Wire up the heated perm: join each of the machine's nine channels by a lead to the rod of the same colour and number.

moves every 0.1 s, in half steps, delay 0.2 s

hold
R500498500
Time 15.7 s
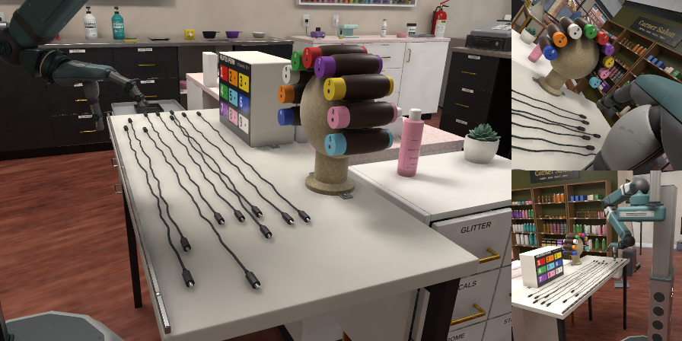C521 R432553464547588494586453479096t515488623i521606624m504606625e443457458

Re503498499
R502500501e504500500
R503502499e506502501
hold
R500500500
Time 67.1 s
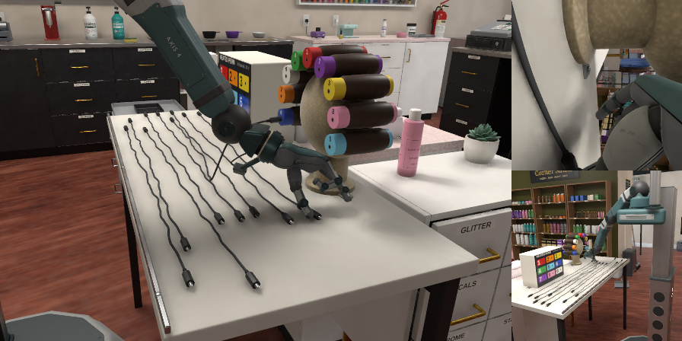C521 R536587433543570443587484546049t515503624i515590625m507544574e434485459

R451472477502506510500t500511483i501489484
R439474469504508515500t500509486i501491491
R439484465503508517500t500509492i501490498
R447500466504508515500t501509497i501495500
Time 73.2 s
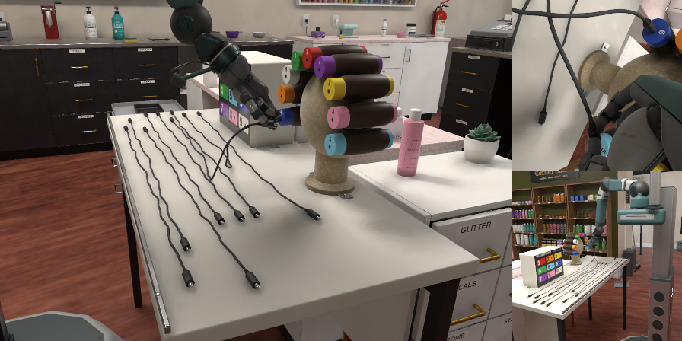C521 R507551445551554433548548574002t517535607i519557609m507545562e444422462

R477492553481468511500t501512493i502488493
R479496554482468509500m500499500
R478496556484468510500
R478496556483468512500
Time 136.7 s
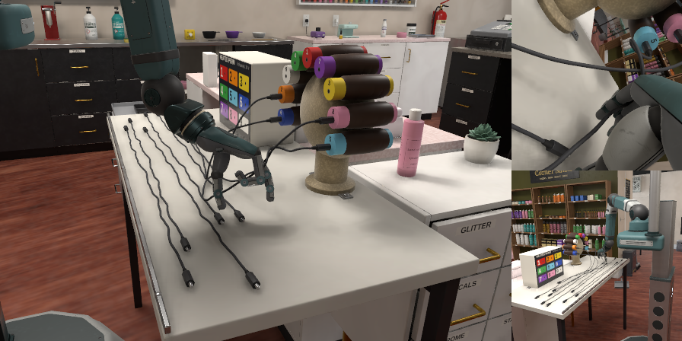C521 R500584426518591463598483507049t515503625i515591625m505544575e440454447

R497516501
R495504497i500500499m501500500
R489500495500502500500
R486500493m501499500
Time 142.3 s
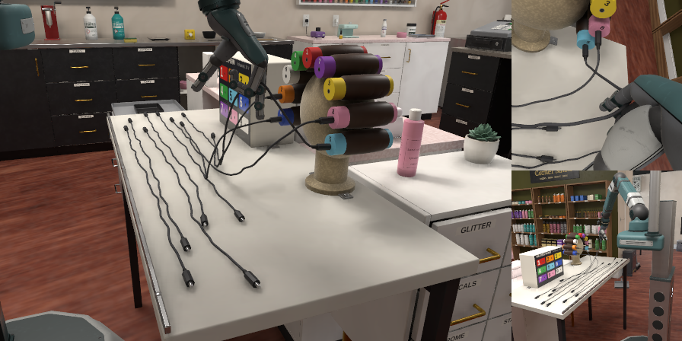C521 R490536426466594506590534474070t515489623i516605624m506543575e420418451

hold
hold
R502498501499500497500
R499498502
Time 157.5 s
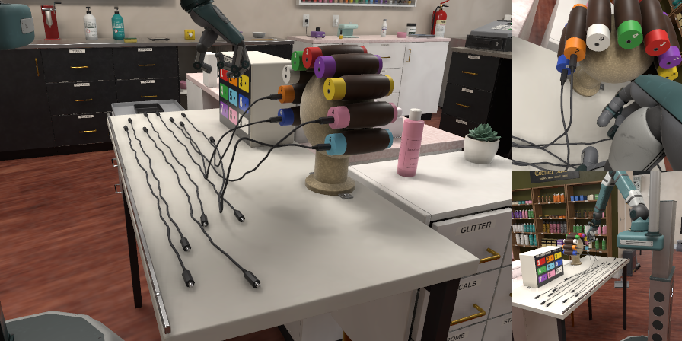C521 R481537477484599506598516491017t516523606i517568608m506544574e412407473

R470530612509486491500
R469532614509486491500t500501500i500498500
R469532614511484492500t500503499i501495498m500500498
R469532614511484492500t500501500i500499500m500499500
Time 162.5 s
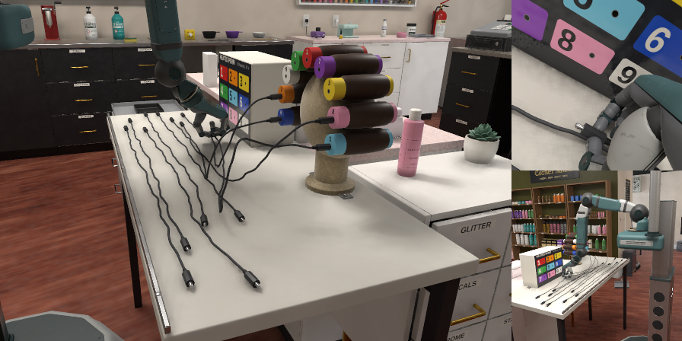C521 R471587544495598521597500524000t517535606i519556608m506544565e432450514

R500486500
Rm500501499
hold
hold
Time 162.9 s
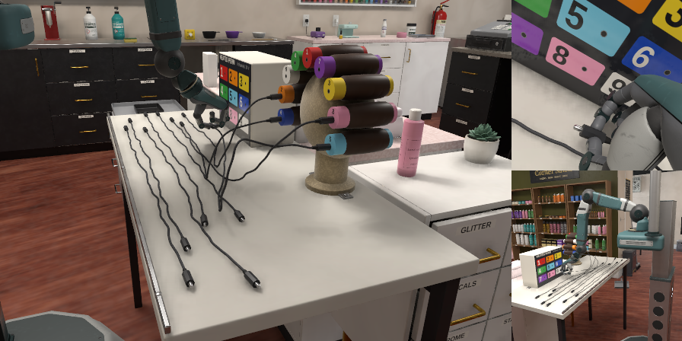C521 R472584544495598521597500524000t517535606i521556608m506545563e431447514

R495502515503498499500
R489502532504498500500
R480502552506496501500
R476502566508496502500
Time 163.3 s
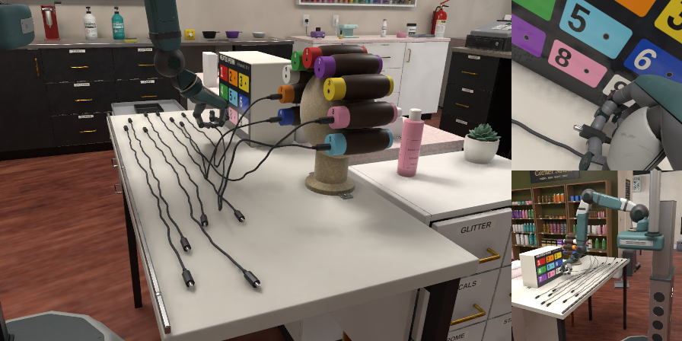C521 R470584548494597522597500525001t517535606i521556608m506545562e431447515

R473502576510494502500
R472502578510494502500
R472502578510494502500t502513493i500487492
R472502578510496502500
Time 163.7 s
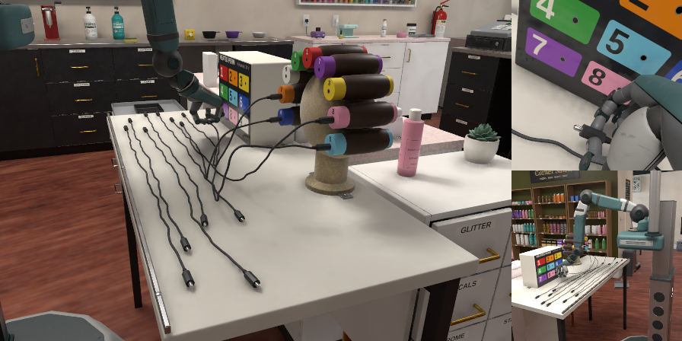C521 R465584564492596528596499529001t517535606i521556608m506545562e426450523

R472502578510496502500t502512494i500488493
R472502578510496502500t503513493i501487492
R470502579509496504500
R472504578509496504500t502512494i501488493
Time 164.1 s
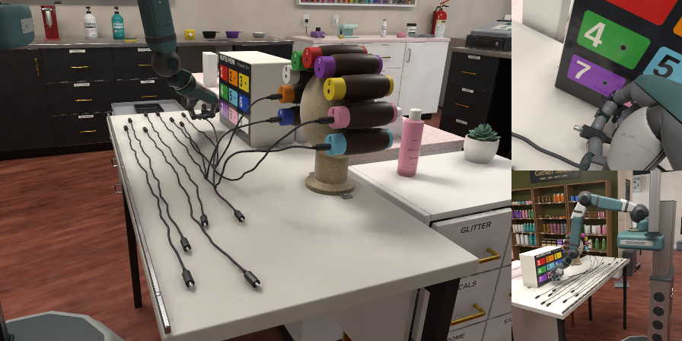C521 R460585578489594534595499532001t516535606i520556608m506545562e421453530

R475510577509496504500t502512494
R478520571507496503500t502513493i503486492
R484530559505496503500
R491534542503496499500t502512494i501488492
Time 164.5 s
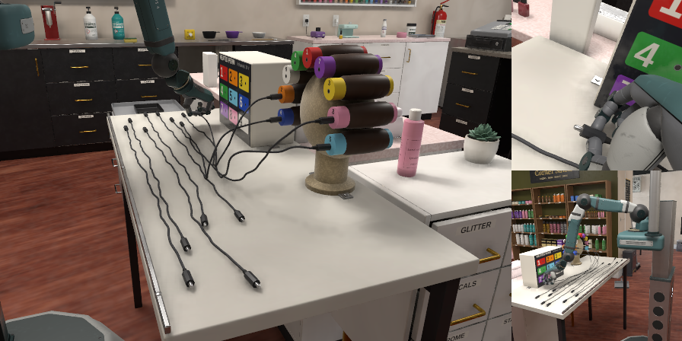C521 R455587593486591539594500535001t517535606i520556608m506545562e417458537

R496528527503496499500t502514493i503485491
R499520517t501510495i502490494
R500510509t501503498i501496498
R499504502t500499500i500501500
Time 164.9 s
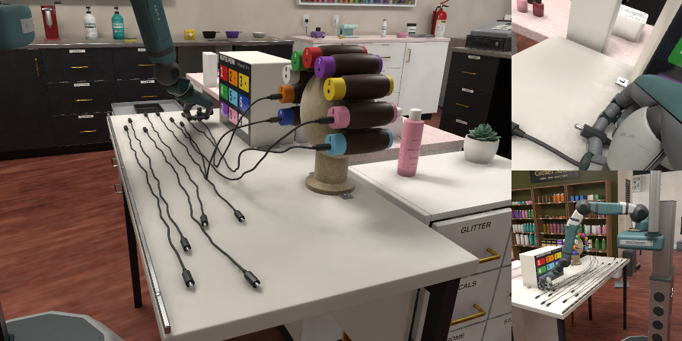C521 R454593600485591540593500537001t517535606i518556608m506545562e415465539

Rt500496501i500503500
Rt500494501i500504499
Rt500490500i499511499m500499505
Rt500493501i499509499m500498507
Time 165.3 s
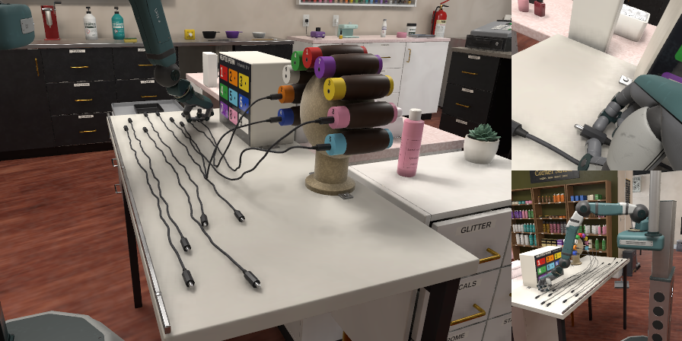C521 R454593601485590540593500537006t517531607i518559608m506545562e415466540

Rt500498500i499505500m500499508
Rm500500506
R500494500m500500505
R500486500
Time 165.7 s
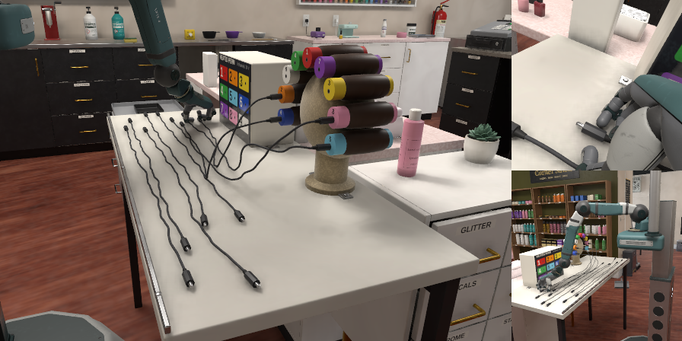C521 R454593601485590540593500537015t517526607i517567608m506543571e415466540

R498474499
R495470497
R496476498
hold
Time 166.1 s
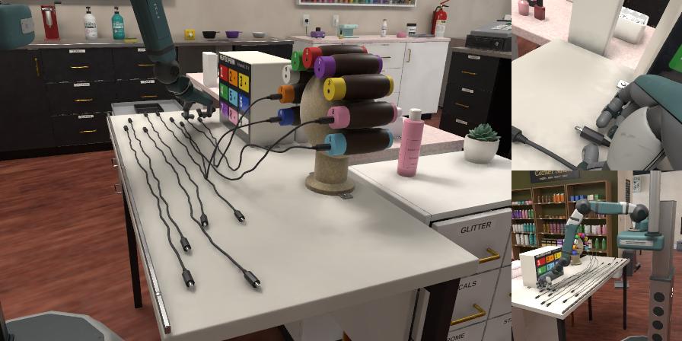C521 R454589600485590540593499537014t517526607i517567608m506543574e415462539

hold
hold
R500480496497496496500t501505500i501495500
R501460487494492493500
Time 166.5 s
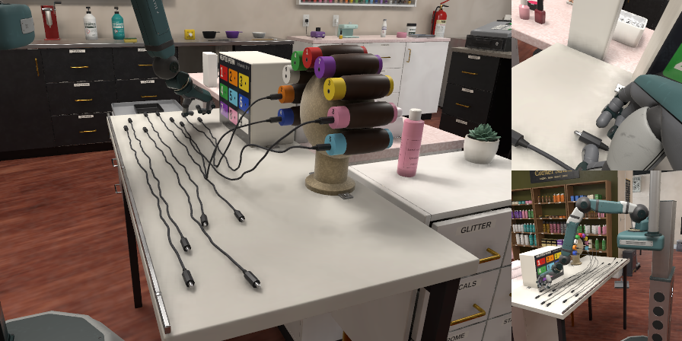C521 R453588600485591540593500537014t517526607i517567608m506543574e415461539

R506446463493490488500i501495500
R511444439492490485500i500495500
R517452417490492484500t500501500i500495500
R518462405490496484500t500498500i501495500
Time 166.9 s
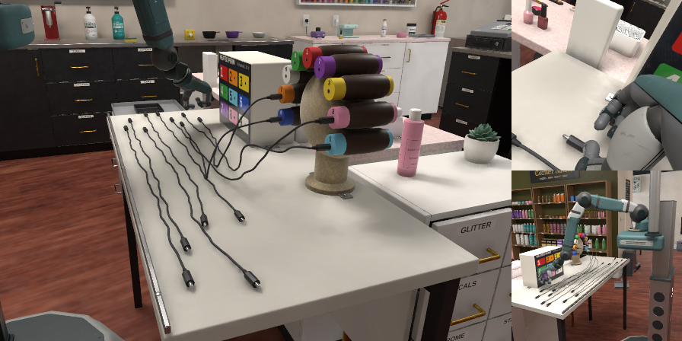C521 R455578593490593535590494543006t518531607i518562608m506543574e415450535

R520472397489498486500t500504497i501494497m500500499
R519474394487498485500t500504500i500498500m500500501
R521476393487500485500t500504500
R521476393487500485500t500503501
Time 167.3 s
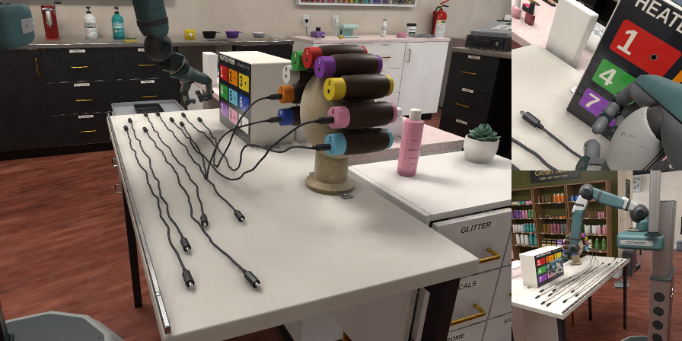C521 R459571570501597526588487546000t518534606i519556607m506543574e419440527

R521478393486502487500t500501499i500498499
R521478393486502487500t501509495i502490494m500500498
R522476391486504487500t500502500i500500499m500501500
R522476391484504486500t500504499i500497499m500501499
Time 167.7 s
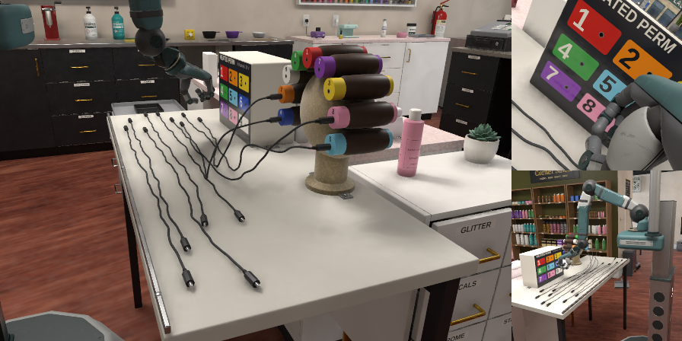C521 R463567551509598518587483546000t518537605i519553606m507543574e423433516

R522476391484506488500t499498503i499505503m500500501
R522476391484506488500
R520478390483508490500t500498501
R520478392483508490500
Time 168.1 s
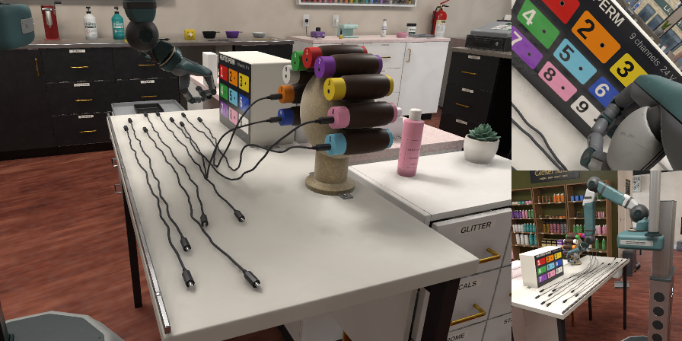C521 R467562528519598507587480545000t518538606i519555608m507543574e425428504

R522476391483508490500
R522476391480508491500
R522476391479508492500
R520476390481510493500
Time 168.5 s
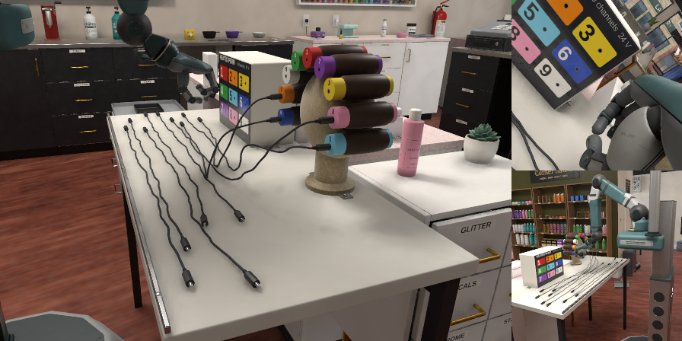C521 R471557506526596494588479542000t518537606i519556608m507543574e427423492

R520476390481510493500
R520478390479510492500
R520476390478508494500
R520476390479510497500
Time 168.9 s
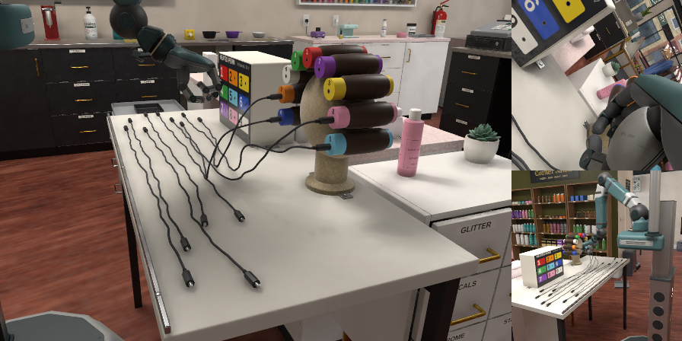C521 R475552484529593479590481539000t518537606i519556608m507543574e426419480

R520476390479510497500
R520478390478508499500
R520476390478508499500
R520476390478508499500
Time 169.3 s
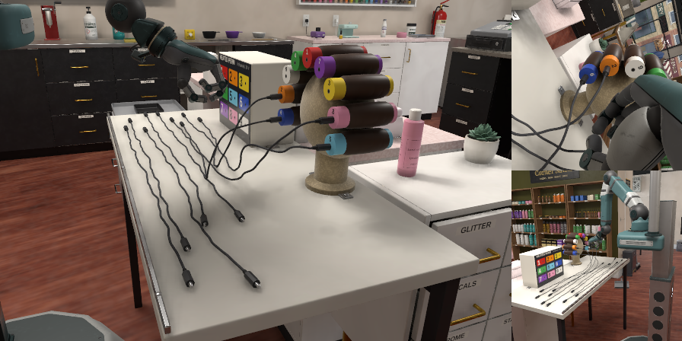C521 R479547462529589464592485536000t518537606i519556608m507543574e423416469

R519476389478506501500
R520480390478506501500
R522492391478506501500
R526514397479504503500
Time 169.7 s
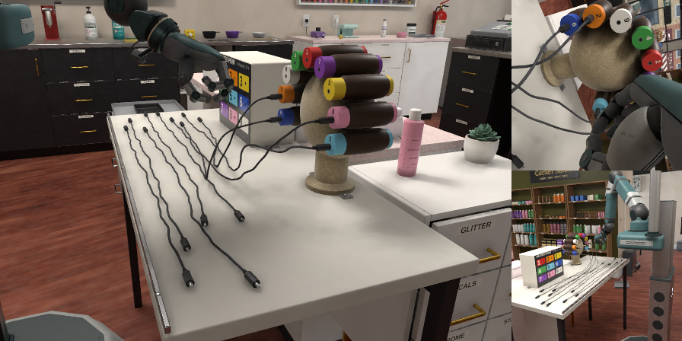C521 R484542437527581448594491534000t518537606i519556608m507543574e419415459

R528550422483502503500
R527582453488500501500
R524604482495498502500
R522610499497498501500
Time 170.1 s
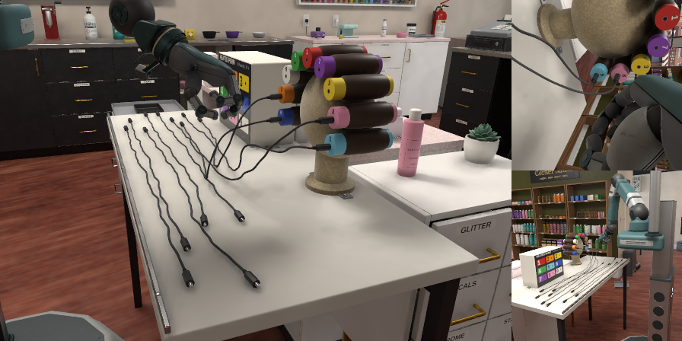C521 R489553423525576440594496534000t518537606i519556608m507543574e426424451

R521606508498496499500
R519600511
R516586512501498498500
R513572510
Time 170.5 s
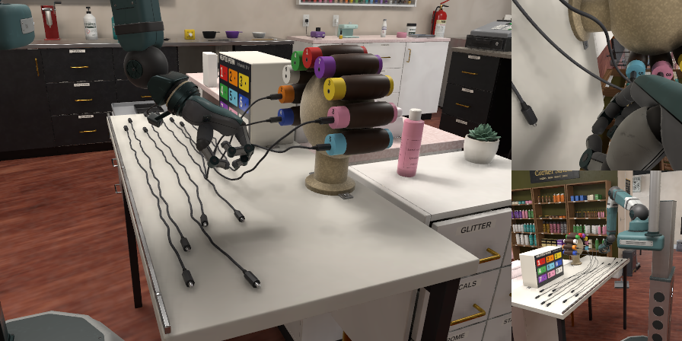C521 R493572423526575440593497536000t518537606i519556608m507543574e437444448

R510554507500498500500
R508538506t500494500i499506500
R505520504t500489500i499511499
hold
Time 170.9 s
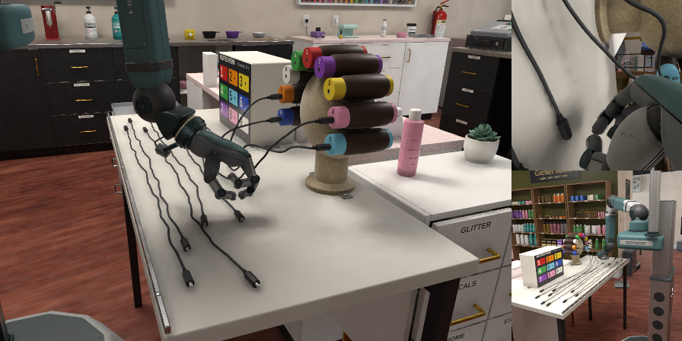C521 R495585425527576440593496537001t518535606i518559608m507543574e441456447

Ri499506500
hold
hold
hold
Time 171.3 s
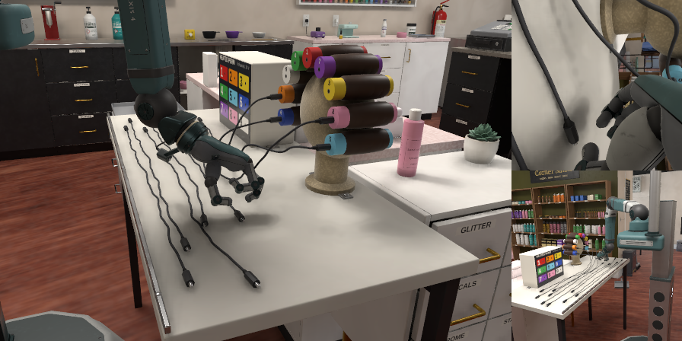C521 R495585425527576440593496537014t518527606i517567608m507543574e441457448

hold
R502512501
R502524501
R502534501
R502532501
R499528502
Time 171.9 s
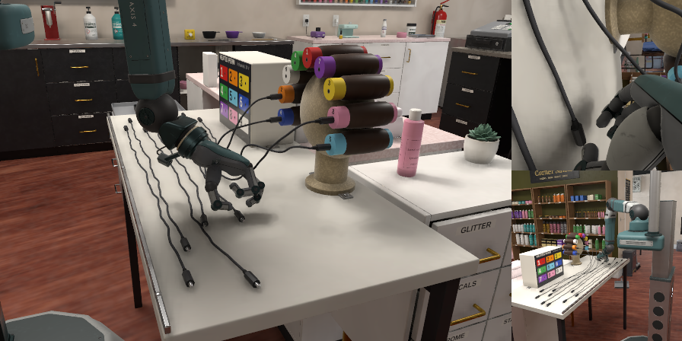C521 R496589425527576440593496537014t518527606i517567608m507543574e442461447

R499518502
R502510501500500500500
R502506501
Rt501500501
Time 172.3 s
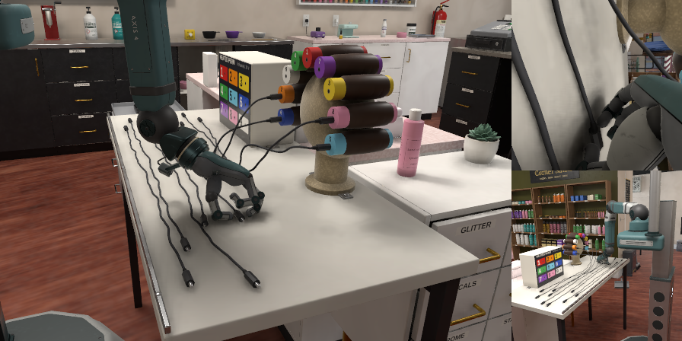C521 R495593425527576440593496537013t516527605i517567608m507543574e442465447

Rt501504501i500495500
hold
Ri501495500
Rt502503500i501495500
Ri501495500
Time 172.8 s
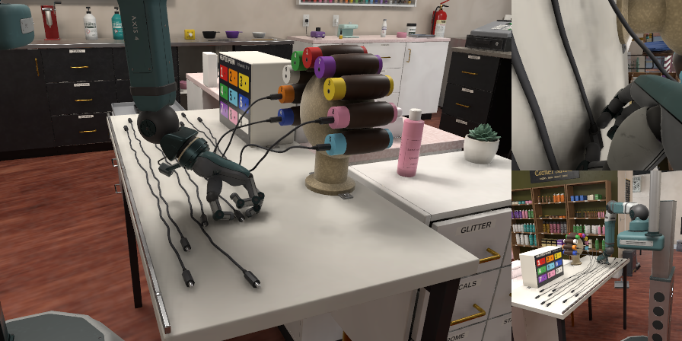C521 R496593425527576440593496537009t516530606i518564608m507543574e442465447

Rt501498500i500495500
Rt501496500i501495500
Ri501495500
hold
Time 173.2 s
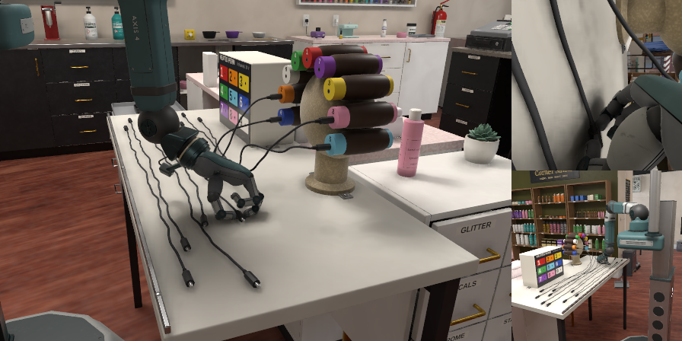C521 R496593425527576440593496537007t517530606i518560608m507543574e442465448

Rt500499501i500495500
hold
Ri500496501
Ri500495500
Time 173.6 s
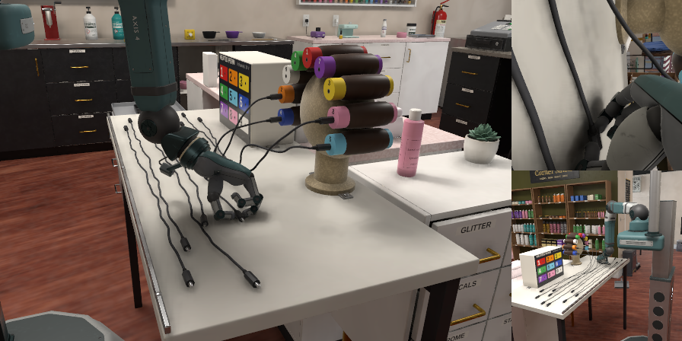C521 R496593425527576440593496537006t517528606i519556607m507543574e442465448

Ri500497500
Rt501510496i502492495m500500499
Rt502519492i503485489m500500497
Rt503525487i505479484
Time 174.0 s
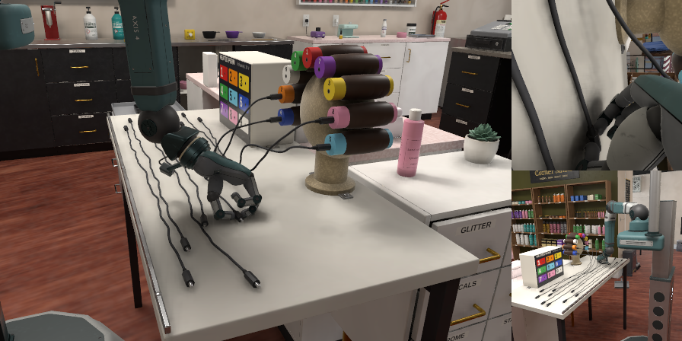C521 R496593425527576440593496537005t517528606i519554608m507543574e442465447

Ri504478483m500500497
R498506499t503524485i505476481m500500497
R499500497m500500497
R501492498t504523484m500500497
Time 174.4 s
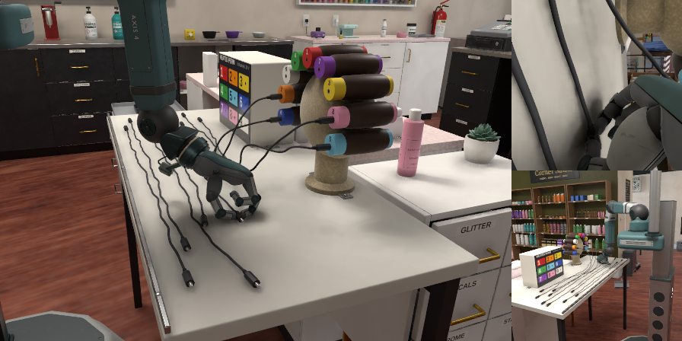C521 R496592425527576440593496537002t517533607i519555609m507543570e442464447

R501480498
R501468498t503522484m500500497
R498462499t502518487i505479484m500500497
R500464500t500514490i503483488m500500497
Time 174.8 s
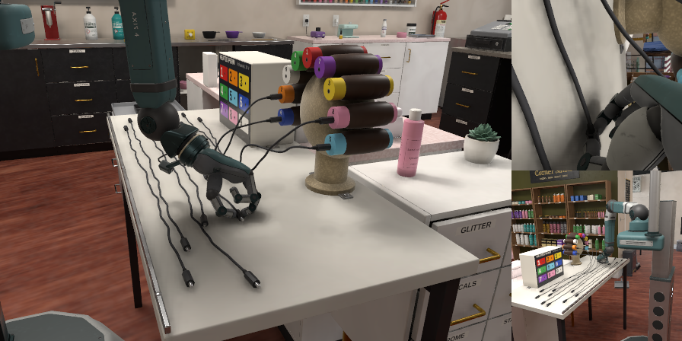C521 R496589425527576440593496537001t519533608i519555609m507543567e442461448

R500470500t500510492i503486491m500500497
R500480500t499510492m500501498
hold
hold
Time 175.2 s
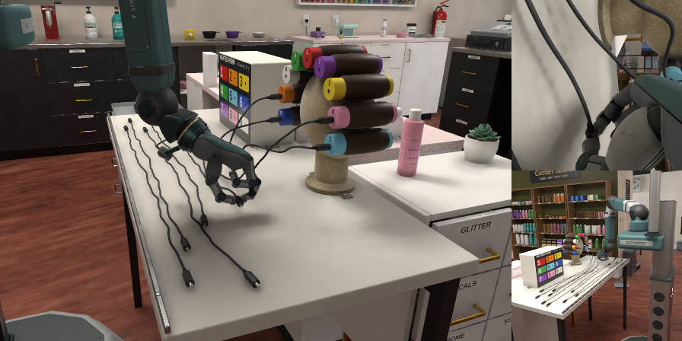C521 R496583425527576440593496537002t519533608i518555609m507544563e440455448

hold
hold
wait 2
R500490500495496502500
R498478499490490507500
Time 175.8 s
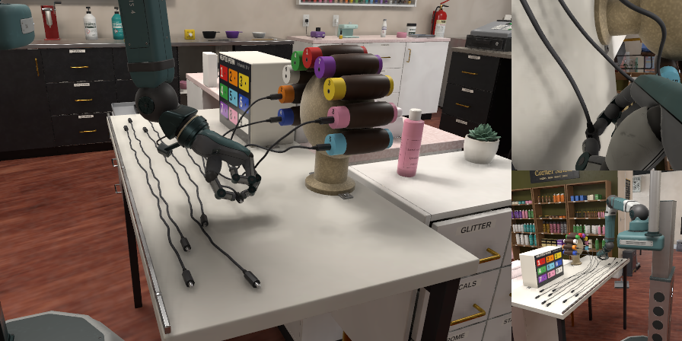C521 R496583425527576440593496537002t519533608i518555609m507544563e440455448

R496464500483484512500
R496454500478480514500
R496446500475478515500
R496442500474476517500
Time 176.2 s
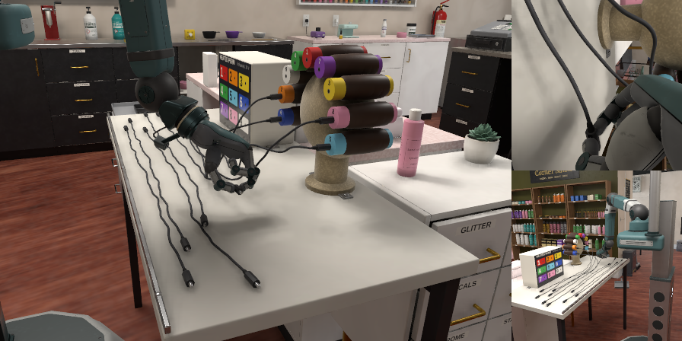C521 R495574425528570434588509547002t519533608i518555609m507544563e438448449

R494442499474474517500
R495440497474474517500
R495440497474474517500
R493440497476474518500
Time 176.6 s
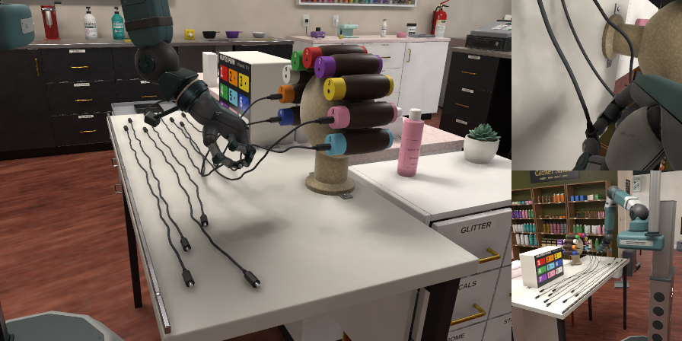C521 R494562425533561428576529559002t519533608i518555609m507544563e434436451

R494440495476474518500
R495440496474474517500t498510493m500501500
R497442496475472515500
R501446498477472516500
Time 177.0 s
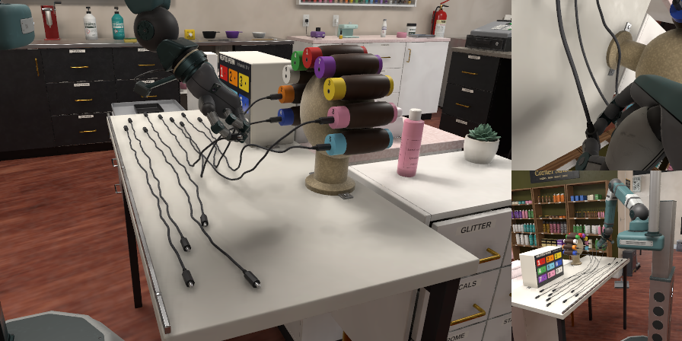C521 R493551424539553425561546565002t519533608i518555609m507544563e427425454

R509452500477472516500
R518460504477470516500
R525470507480470515500
R533478509480470515500
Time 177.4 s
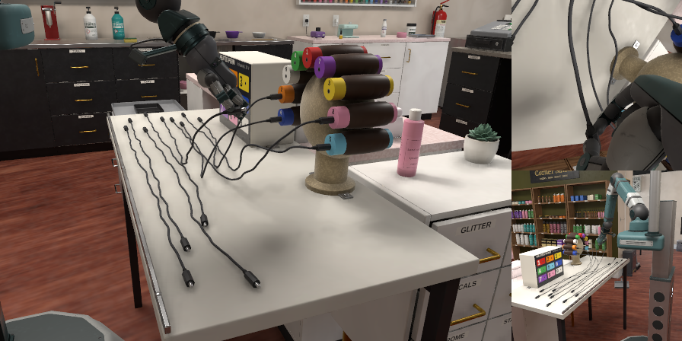C521 R495541425550546426541563566003t518533608i518555609m507545563e422418456

R541484512481468513500
R546488515481468513500
R547490518481468513500t498510493i503485490
R547490518481466513500t499511492i504484489
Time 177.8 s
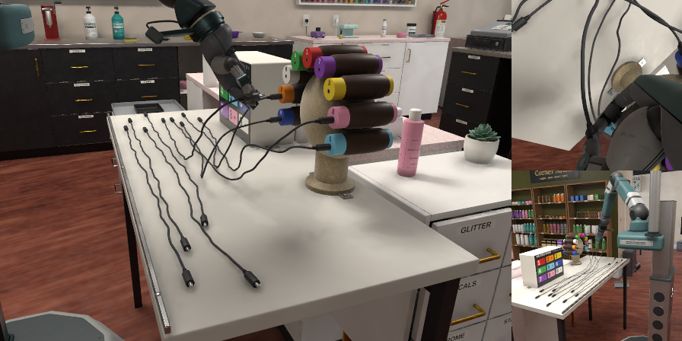C521 R505536428563541433517576563003t518533608i518555609m507545563e422418458

R549490518481466511500t499511492
R550492517481468511500i503484489
R550498517481468511500t499509493i503485489
R549500514484470510500
